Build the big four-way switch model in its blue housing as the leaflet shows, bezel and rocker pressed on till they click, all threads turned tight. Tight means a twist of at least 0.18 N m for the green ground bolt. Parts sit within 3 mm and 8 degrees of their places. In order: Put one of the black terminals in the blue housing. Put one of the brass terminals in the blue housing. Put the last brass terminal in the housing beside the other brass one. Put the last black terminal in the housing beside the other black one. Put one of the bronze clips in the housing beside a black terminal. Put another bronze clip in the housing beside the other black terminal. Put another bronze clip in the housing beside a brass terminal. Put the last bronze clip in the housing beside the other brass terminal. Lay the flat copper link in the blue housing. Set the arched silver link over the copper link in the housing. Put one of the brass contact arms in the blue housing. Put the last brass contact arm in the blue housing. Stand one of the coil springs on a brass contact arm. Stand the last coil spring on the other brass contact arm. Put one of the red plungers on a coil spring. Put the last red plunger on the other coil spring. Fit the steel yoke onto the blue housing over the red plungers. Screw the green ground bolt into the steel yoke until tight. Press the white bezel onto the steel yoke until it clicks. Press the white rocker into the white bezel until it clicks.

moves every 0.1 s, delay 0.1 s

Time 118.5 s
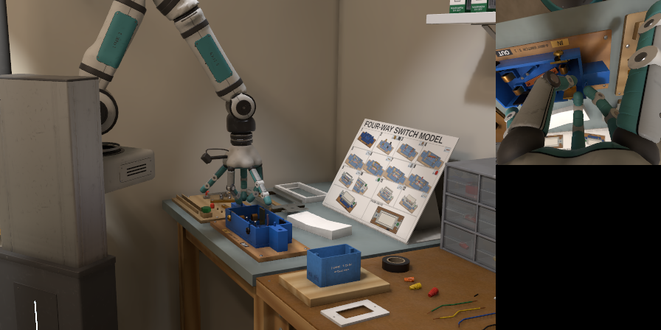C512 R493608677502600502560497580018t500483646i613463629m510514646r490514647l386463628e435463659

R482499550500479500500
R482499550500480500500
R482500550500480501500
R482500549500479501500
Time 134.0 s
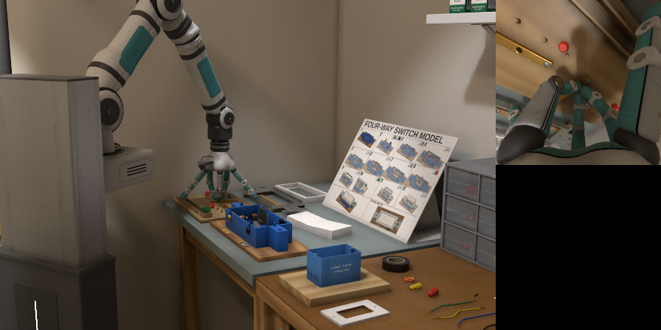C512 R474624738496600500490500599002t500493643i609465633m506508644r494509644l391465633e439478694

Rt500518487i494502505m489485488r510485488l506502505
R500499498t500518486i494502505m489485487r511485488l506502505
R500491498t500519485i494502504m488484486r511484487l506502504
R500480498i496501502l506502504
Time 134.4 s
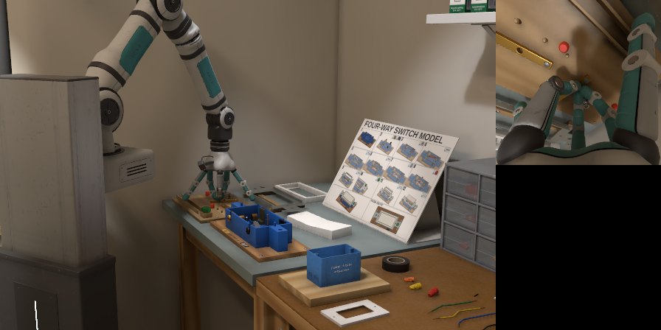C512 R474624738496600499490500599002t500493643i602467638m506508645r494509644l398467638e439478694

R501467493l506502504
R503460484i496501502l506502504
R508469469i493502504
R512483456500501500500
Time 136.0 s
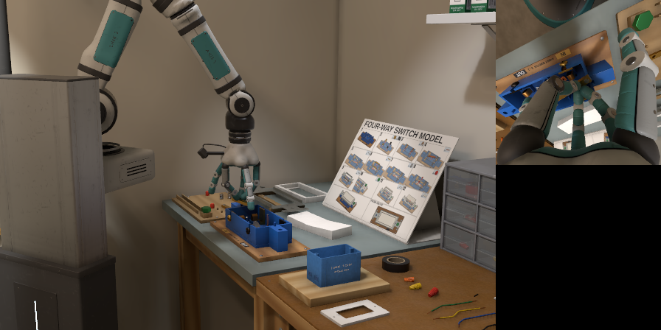C512 R492606667498600503583500556002t500493644i589471645m506509645r494509644l409470644e432462656

R508505467499515500500
R504510483
R502508495
R501503499
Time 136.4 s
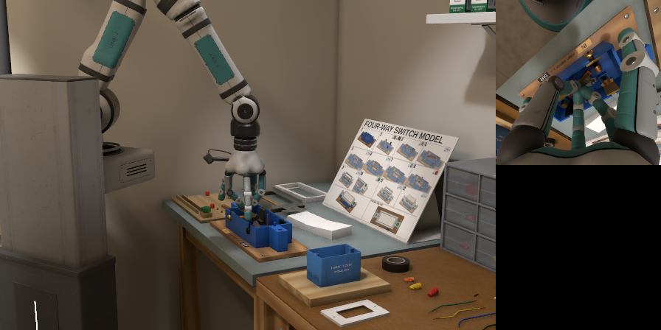C512 R495609655498600504592500540002t500493644i589471645m506509645r494509644l409470644e436464651

hold
hold
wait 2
R499499501
hold
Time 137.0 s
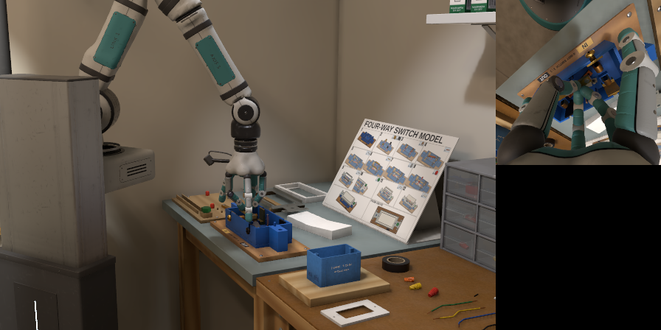C512 R495609655498600503592500540002t500493644i589471645m506509645r494509644l409470644e437464651

hold
hold
R499501500
R498503500500500501500
R499504500
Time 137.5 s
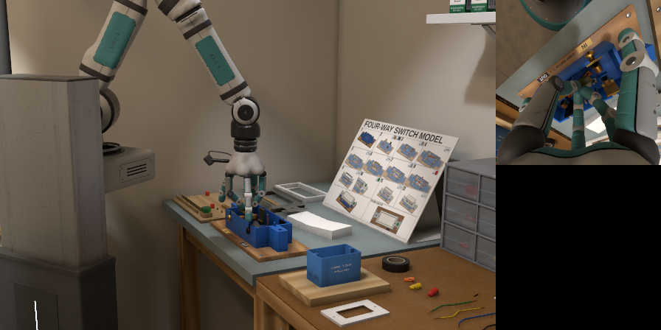C512 R495610656498600503592500540002t500493644i589471645m506509645r494509644l409470644e437464652

R500504499
R500505500
R500505500
hold
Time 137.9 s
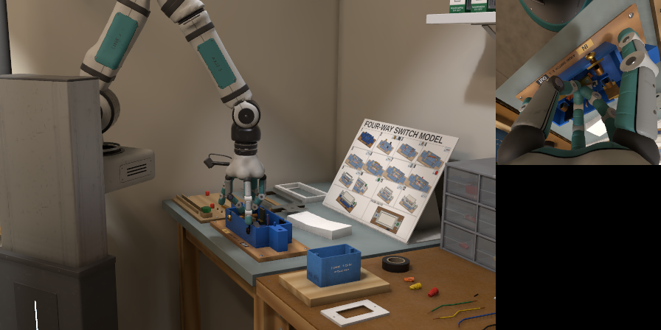C512 R495612656497600503592501540002t500493644i589471645m506509645r494509644l409470644e439465652

hold
hold
R499500500t500517487i502499499m490485488r510486488l499500499
R499501500t500508494i511496494m495492494r505493494l490497494
Rt500496501i513496492m501501500r499501500l483494488
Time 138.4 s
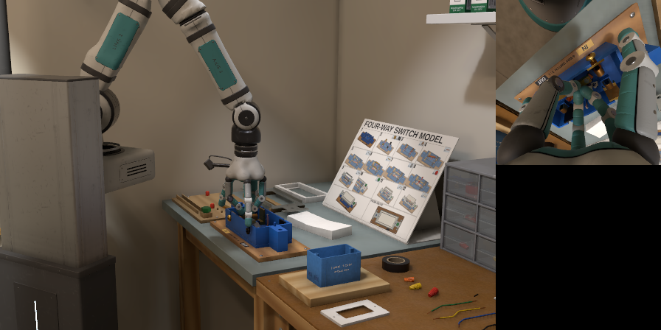C512 R495612656497600503592501540002t500493644i589471645m506509645r494509644l409470644e440465652

Rt500491503i516495489m504505502r497504502l482494487
Rt500491503i514496490l486495489
R500498500i512496491r498504502l493498494
R499490500t500497501l496499497
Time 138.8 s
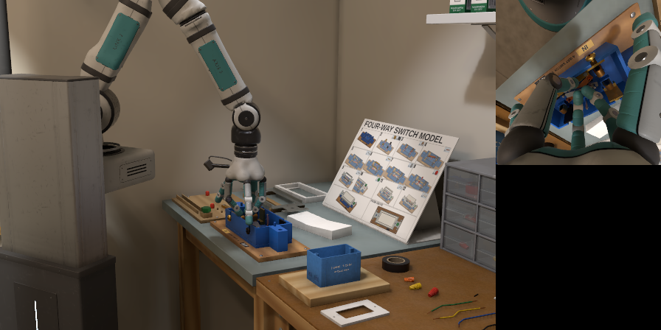C512 R495613656498600503592501540012t500486645i606466635m509511646r492511646l391464632e440465652

R498482504501498500500t500498501
R496483517501486499500
R494489530500472499500t500501500
R493496534500461499500t500501500
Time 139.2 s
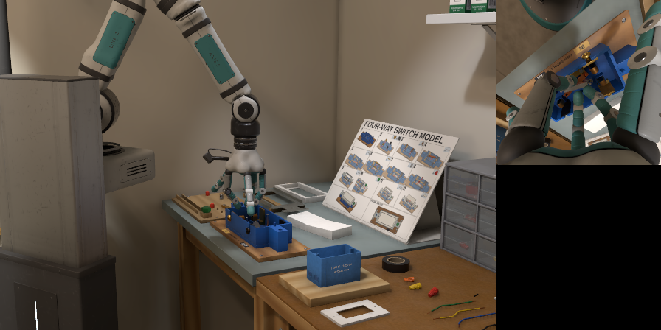C512 R494607659498600504588500548016t500483647i613463629m510513647r491513646l387463629e435463653

R494500531501455499500
R495501528501452499500
R495501528501451498500
R494501528501451498500
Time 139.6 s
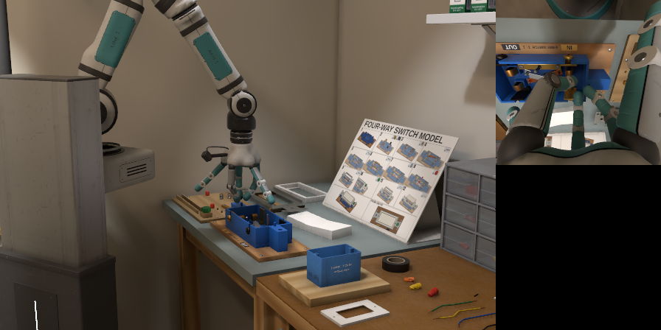C512 R492607673498600502541499591016t500484647i613463629m510513647r491513646l387463629e433463658

R494501527501451499500
R495500527501451499500
R494500528501451499500
R494501528501451499500
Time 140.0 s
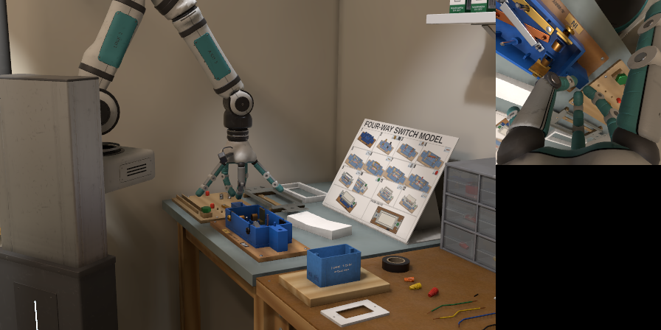C512 R489607687499600501460498592016t500484647i613463629m510513647r491513646l387463629e433463664

R494501527500451499500
R494501527500451499500
R494501527501451499500
R495501527501451499500
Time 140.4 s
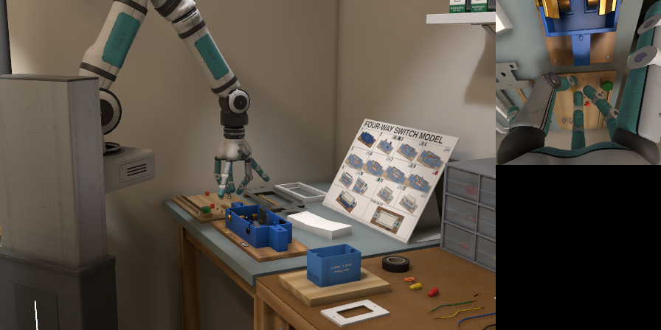C512 R487608697499600500413499549016t500484647i613463629m510513647r491513646l387463629e433464668

R495501527500451500500
R494505527500453500500
R495511525501458500500
R497516515501473500500
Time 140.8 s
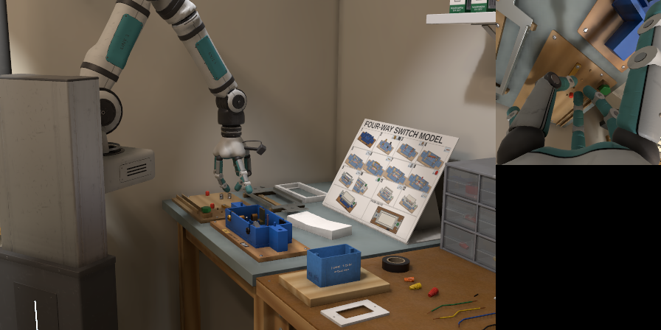C512 R485609710499600499403499478016t500484647i613463629m510513647r491513646l387463629e434466674

R499518504500488500500
R500512499
hold
hold
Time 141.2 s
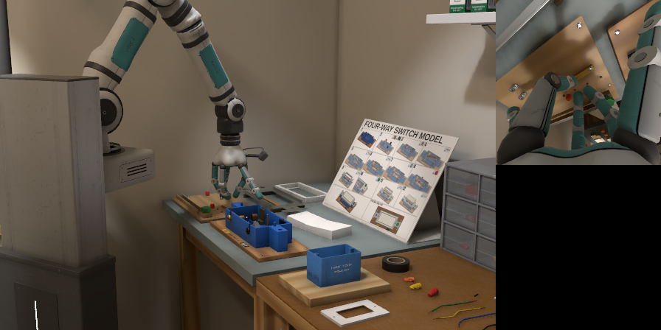C512 R484616714499600499412499453016t500484647i613463629m510513647r491513646l387463629e438470679

R499499499
R499501499t500498500m501501500r499502500
R499507499501501499500t500495500m503504500r497504500
R500513499t500494500m503505500r497505500
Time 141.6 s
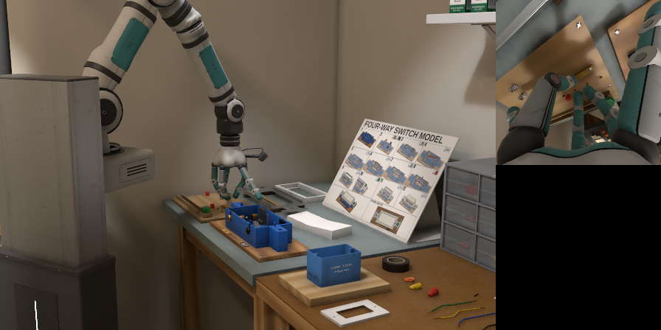C512 R484616714499600499411499454016t500484647i613463629m510513647r491513646l387463629e438470679

R499515499
R500514499
R500513499
R500510499
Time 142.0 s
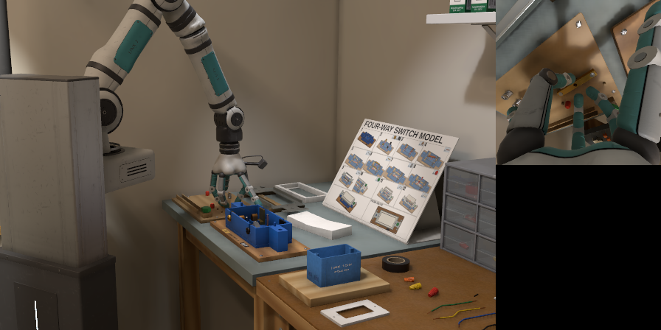C512 R484623714500600500411500454027t500478647i613463629m513518647r488518646l387463629e442473681

R499506499
hold
R499501499r499500500
hold
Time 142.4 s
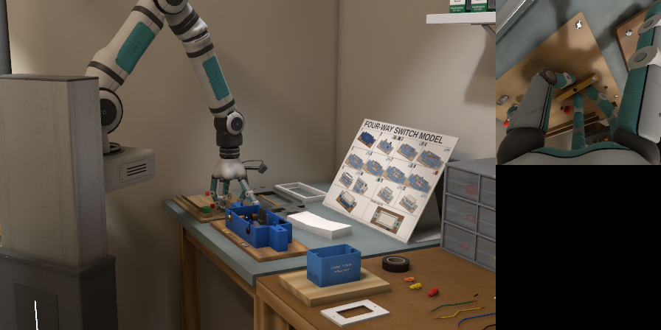C512 R484625714500600500411500454027t500478646i613463629m513518646r488518646l387463629e443474683

Rt500501500m500499500r500499500
R499500499t500505500m498496500r502497500
R499499499
Rt500505500m497496500r502497500
R500499499t500505500m497496500r503496500
Rt500505500
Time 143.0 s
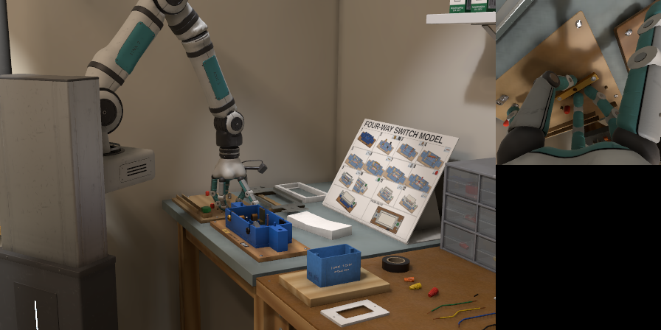C512 R484625714500600500411500454020t500483646i613463629m511514646r489515646l387463629e443474682

Rt500505500m497496500r503496500
Rt500505500m497496500r503496500
Rt500501499m499499499r501499499
Rt500511493i499500501m494492494r505492494l502500502
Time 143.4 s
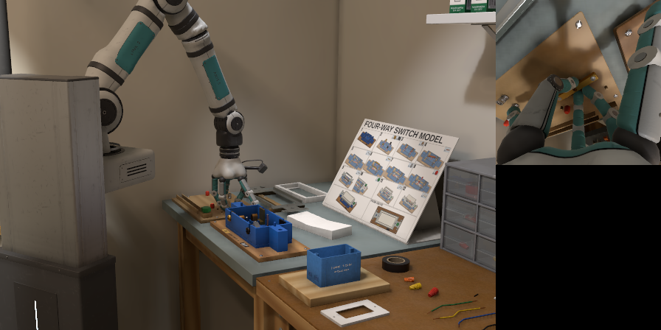C512 R484625714500600500411500454012t500487647i613463629m509512647r491512647l387463629e443474682

Rt500520486i496501504m489485488r510485488l505501504
Rt500526480i493502506m487481484r513481484l507502506
Rt500524482i493503506r511482486l506502505
Rt500516488i494502505m490485488r510485489l506502505
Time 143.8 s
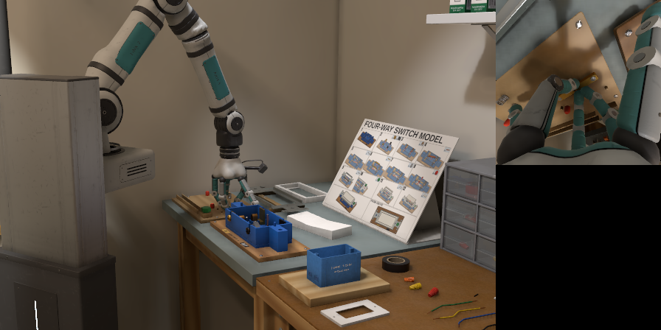C512 R484625714500600500411500454002t500494643i609464632m506509644r494509644l391464633e443474682

R499499499t500518487i494502505r510485488l506502505
R499490499t500518486i494502504m489484487r511484487l506502505
R500480498500503500500t500519486l506502504
R501470496500516500500t500519485i497501502l503501502
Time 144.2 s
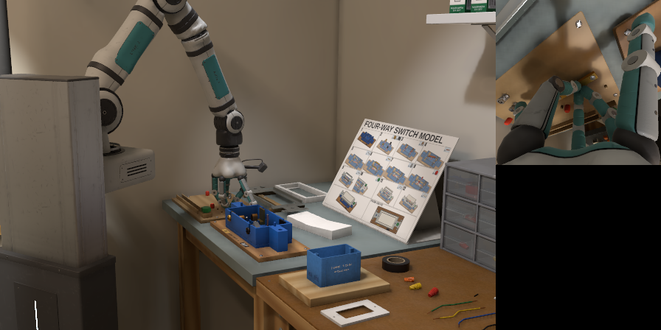C512 R484623714500600500411500454002t500493643i602467638m506509644r494509644l398466638e442473682

R502467493500530500500i495502503
R504473490500541500500i494502503l502501501
R505483488500547500500i496501502l503501502
R506491486500550501500i496501502
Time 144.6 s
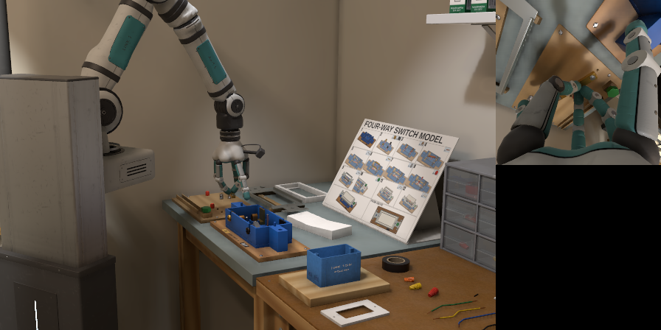C512 R485611711501600500400501493002t500493643i596469642m506509644r494509644l401468641e435467675

R506494485500550501500i496501502l503501502
R506496484500550500500
R507497484500550500500l501500500
R507498484500550500500
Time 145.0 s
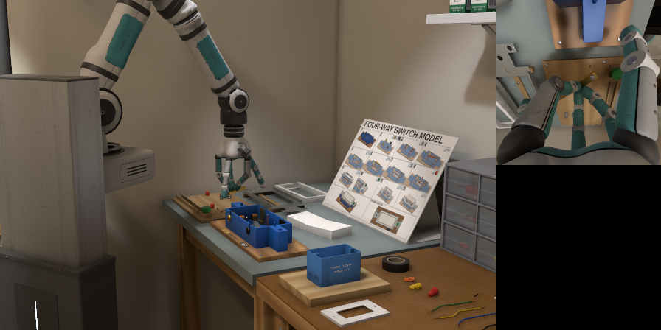C512 R488608705500600500422500563002t500493643i591470644m506509644r494509644l405469643e434466671

R507498484499550500500
R507498484499550500500i498501501l502501501
R507498484500550500500
R506498484500550499500l504502502
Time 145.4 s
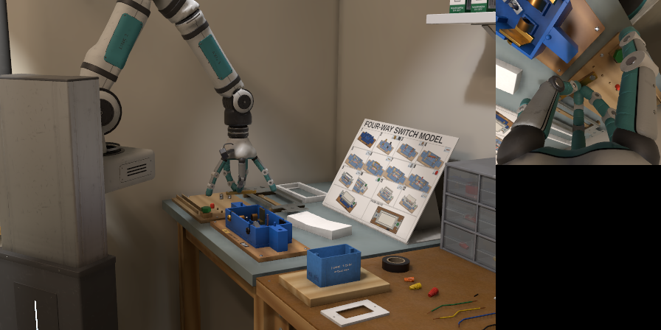C512 R491608699500600500486500599002t500493643i590471645m506509644r494509644l405469643e435465669

R506499484500550499500
R506499484500549500500
R506499484500549500500l502501501
R507498484500550500500
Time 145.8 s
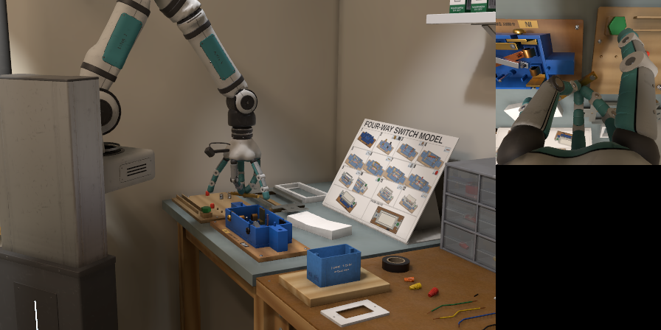C512 R494607692500600500558500582002t500493643i589471645m506509645r494509644l409471644e436465666

R507498484500550500500
R506498484500550500500
R506499484500550500500
R506498484500550500500
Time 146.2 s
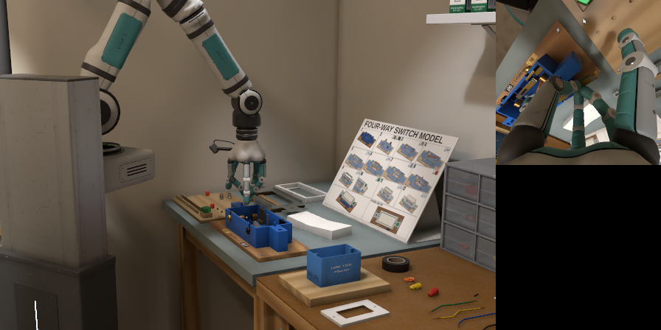C512 R497607685500600500598500520003t500493643i589471645m506509645r494509644l410471645e437465663

R507498484500550500500
R507498484500550500500
R506499484500550500500
R506499484499550500500
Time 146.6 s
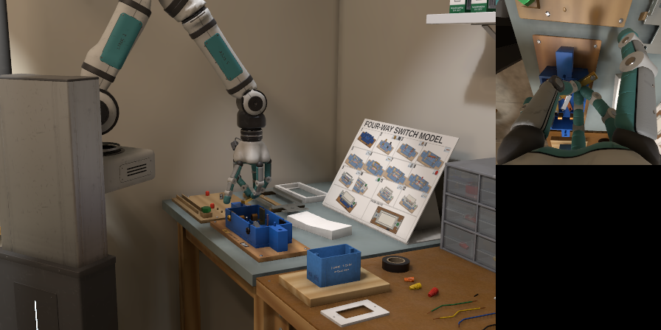C512 R500607679500600500585501448003t500493643i589471645m506509645r494509644l410471645e438465661

R506498484499550500500
R506498484500550499500
R506498484500550499500
R506498484500550500500
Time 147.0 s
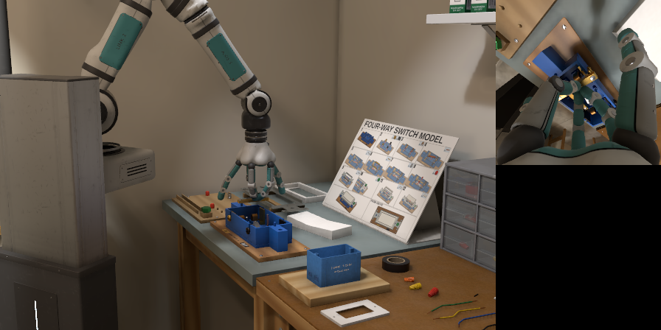C512 R503606672500600500526500403003t500493643i589471645m506509645r494509644l410471645e439465658

R507498484500550500500
R507499484500550500500
R506499484500550500500
R507498481499549500500
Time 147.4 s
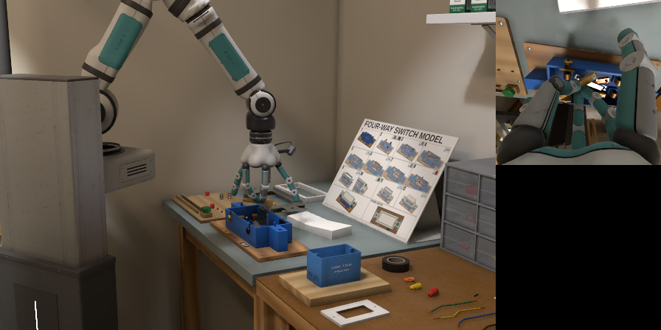C512 R506606664500600501445500417003t500493643i589471645m506509645r494509644l410471645e441466655

R508499479499546500500
R507505482500531500500
R505511488500514499500
R502508494
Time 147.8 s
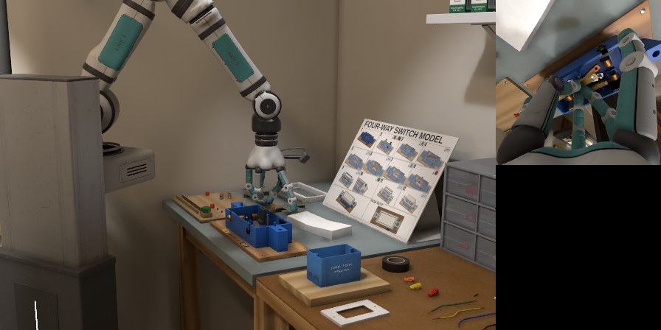C512 R509607657500600500410500457003t500493643i589471645m506509645r494509644l410471645e443467653

hold
R499499500500500500500
hold
hold
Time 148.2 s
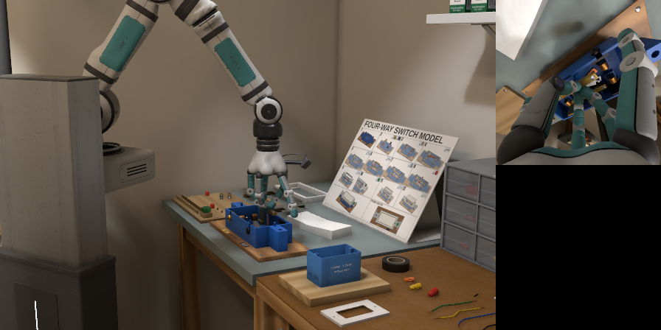C512 R510609655500600500408500460003t500493643i589471645m506509645r494509644l410471645e445468652

R500500500499499499500
R500502501498498498500
R500504501
R499504500
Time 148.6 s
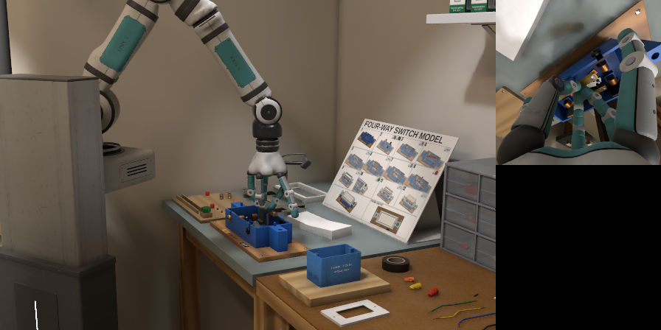C512 R510610656502600498409501459003t500493643i589471645m506509645r494509644l410471645e445468653

R499504499
R498505499
hold
hold
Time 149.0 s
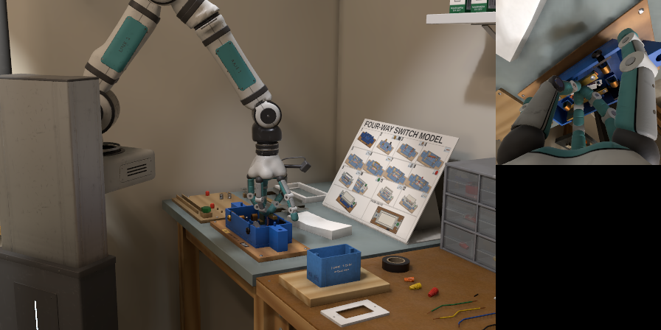C512 R510612655502600498409501459003t500493643i589471645m506509645r494509644l410471645e447469653

hold
Rt500517487i502499499m490485488r510485488l498499499
R499500499t500507495i512496493m495492495r505492495l489496494
Rt500495501i519494488m502501500r499501500l483494489
Rt500491503i515495490m504504502r497504502l484495490
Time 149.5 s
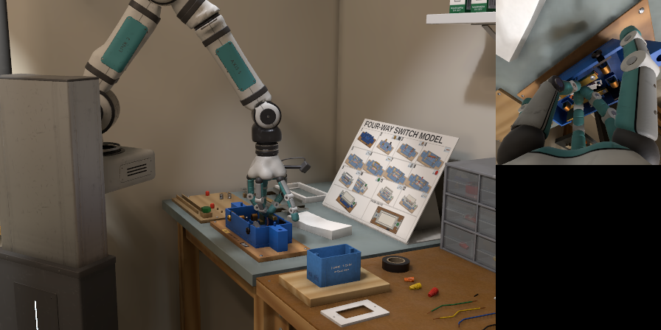C512 R510612655502600498409501459003t500493644i595469642m506509645r494509644l405469642e447469653

R500499500t500490503i512496491l488496491
R500498500t500494503i509497493r498504502l491497492
R499490501t500498501
R498483504
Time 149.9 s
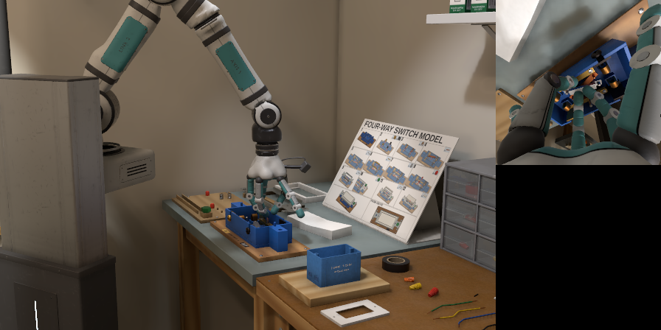C512 R510611655502600498409501459015t500484647i612464630m509512646r491513646l390464632e446468653

R493484519500498500500l498499498
R489488536500494500500l498499498
R486494547500488501500
R485499549500482501500l496499496
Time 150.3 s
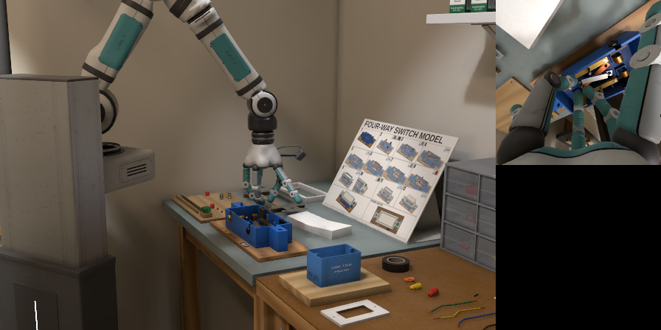C512 R507606666502600498412501453016t500484647i613463629m509513646r491513646l391464633e441466656

R484502549500480501500
R484501549500479501500
R485501550501479501500
R485501550501479501500
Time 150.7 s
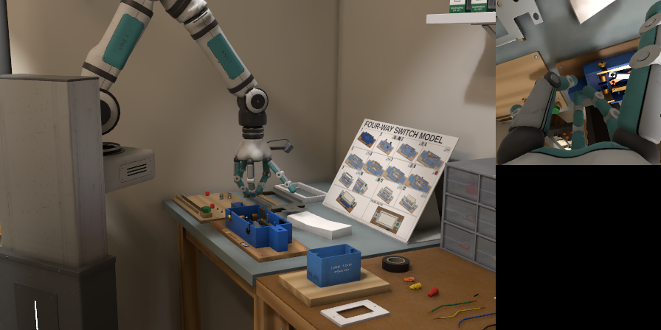C512 R501606688501600498430499429016t500484647i613463629m509513646r491513646l390465632e439466664

R485501549501479501500
R486501549501480501500
R485501550501480501500
R485501550501479501500
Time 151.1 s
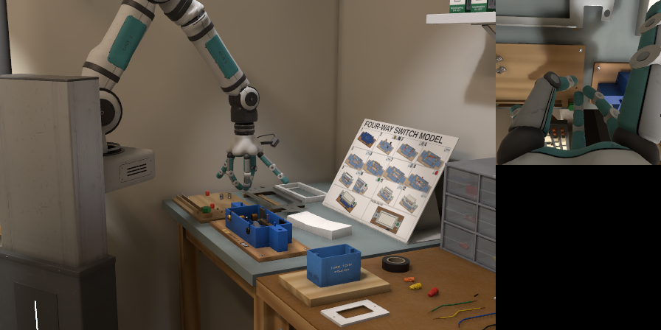C512 R494607710501600498455499411016t500484647i613463629m509513646r491513646l390465632e438468673

R485501549501479501500
R485501548501479501500
R485500549502480500500
R486501548502480500500
